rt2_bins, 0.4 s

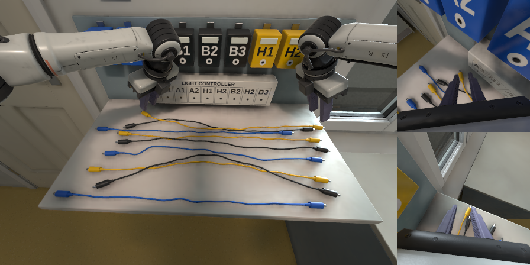R 592 -347 57, 13 -48 -87, -96 -27 0, 40. L 603 203 56, 31 40 -86, 79 -61 0, 26. Base. Camera 150 5 407, 69 4 -73, 6 -100 0

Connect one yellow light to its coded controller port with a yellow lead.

0 126 128 128 128 129 122 203 128 128 128 128 128 128 202 128 128 128
